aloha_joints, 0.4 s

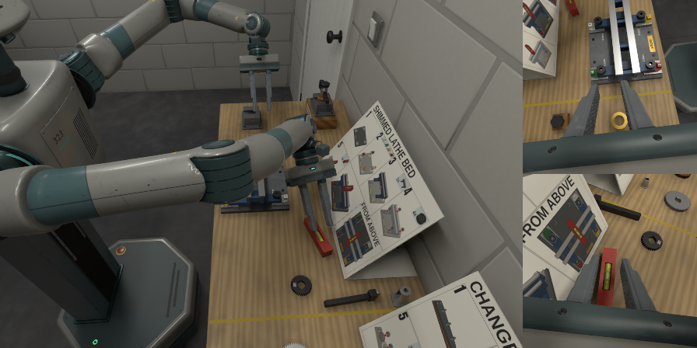R joints 99 3 -118 68 -101 101 137, 735 -142 78, 18 -67 -72, -96 -27 1, 36. L joints 110 60 -110 98 -49 64 -60, 603 266 178, 2 -60 -80, -100 -3 0, 36. Torso joints 638. Base. Camera 546 -615 769, 4 70 -72, 100 -6 0
[1.921, 1.041, -1.921, 1.715, -0.859, 1.122, -1.050, 0.28, 1.721, 0.044, -2.059, 1.190, -1.760, 1.757, 2.394, 0.28, 0.638, 0.000, 0.000, 0.000]

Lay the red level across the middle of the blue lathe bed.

[1.968, 1.201, -1.964, 1.857, -0.952, 0.927, -0.783, 0.28, 1.708, 0.042, -2.065, 1.191, -1.771, 1.749, 2.407, 0.28, 0.638, 0.000, 0.000, 0.000]
